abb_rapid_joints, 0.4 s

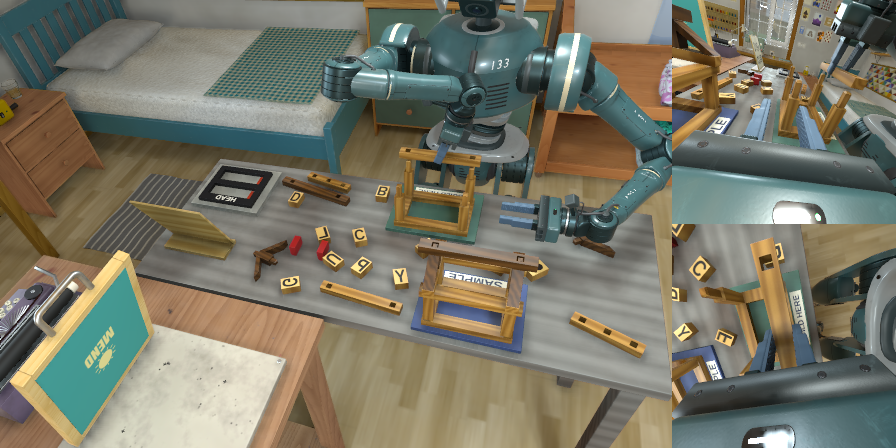R joints 109 8 -96 129 -69 92 25, 221 -51 181, 1 -31 -95, -100 -5 1, 24. L joints -3 54 -17 112 -40 59 -93, 342 141 132, 6 -100 0, -100 -6 0, 37. Torso joints 433. Base. Camera 1253 183 1001, -62 -35 -70, -38 92 -12
T_ROB_R: MoveAbsJ [109.1,7.9,-95.7,129.3,-68.8,91.9,24.8], vmax, fine, tool0;
T_ROB_R: g_MoveTo 23.9;
T_ROB_L: MoveAbsJ [-3.2,53.9,-17.4,112.3,-39.6,58.7,-93.3], vmax, fine, tool0;
T_ROB_L: g_MoveTo 36.8;
Set_torso [433.4];
Set_base [0.0,0.0,0.0];

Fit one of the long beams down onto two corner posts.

T_ROB_R: MoveAbsJ [108.8,7.7,-96.1,129.3,-69.3,91.7,24.9], vmax, fine, tool0;
T_ROB_R: g_MoveTo 0.0;
Set_base [-0.1,0.0,0.0];
